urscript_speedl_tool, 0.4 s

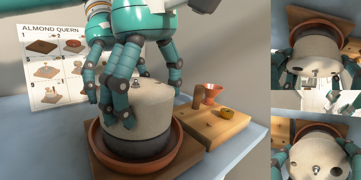R 25 83 163, 9 100 1, -78 8 -62, 105, tips 0 -63 147, 12 51 148, -12 67 147. L -24 84 225, 30 87 -38, 78 0 62, 110, tips 0 65 146, 12 -57 147, -12 -68 147. Base. Head 8 22. Camera 1004, 0 37 93, 100 0 0

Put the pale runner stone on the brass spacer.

speedl(in_tool([0.020, 0.000, -0.002, -0.01, 0.00, 0.00]), a=5) # right
rq_move(30) # right
set_thumb([0.000, -0.063, -0.008]) # right
set_index([0.000, 0.049, 0.000]) # right
set_middle([0.000, 0.058, -0.010]) # right
speedl(in_tool([0.024, -0.002, -0.014, -0.01, 0.05, -0.01]), a=5) # left
rq_move(19) # left
set_thumb([0.000, 0.073, -0.008]) # left
set_index([0.000, -0.061, -0.003]) # left
set_middle([0.000, -0.063, -0.011]) # left
set_base([0.000, 0.000, 0.000])
set_head([0.00, 0.00])
